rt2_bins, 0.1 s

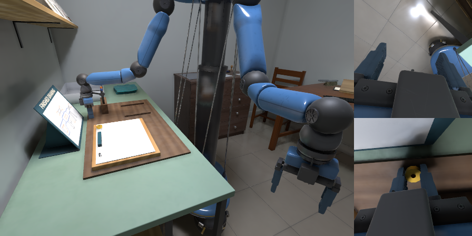R 420 -541 24, 0 0 -100, -41 -91 0, 27. L 467 553 115, 0 0 -100, 0 -100 0, 94. Base. Camera 922 507 481, -73 -54 -41, -60 80 1

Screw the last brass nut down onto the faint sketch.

0 129 129 133 128 128 130 255 128 128 128 128 128 128 0 128 128 128
